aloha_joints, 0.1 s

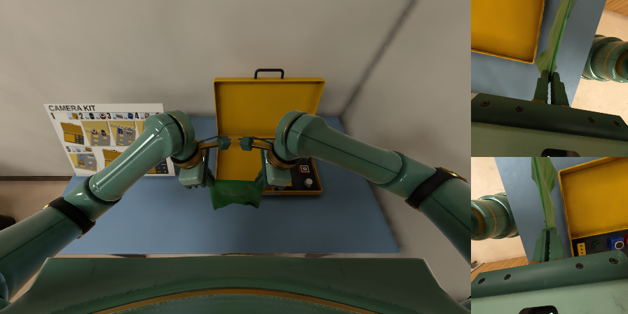R joints 50 33 -64 124 100 -114 26, 332 -70 222, -1 26 -96, 100 0 -1, 4. L joints 35 24 -47 124 105 -137 31, 335 70 222, 0 -25 -97, -100 0 0, 7. Torso joints 431. Base. Head 0 56. Camera 109 -3 676, 56 0 -83, 0 -100 0
[0.613, 0.427, -0.825, 2.165, 1.833, -2.396, 0.542, 0.06, 0.866, 0.576, -1.120, 2.169, 1.745, -1.990, 0.458, 0.04, 0.431, 0.000, 0.000, 0.000, 0.001, 0.976]

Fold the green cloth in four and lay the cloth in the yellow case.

[0.610, 0.435, -0.821, 2.171, 1.834, -2.396, 0.540, 0.06, 0.873, 0.572, -1.126, 2.170, 1.746, -1.997, 0.471, 0.04, 0.431, 0.007, -0.019, -0.001, 0.001, 0.976]
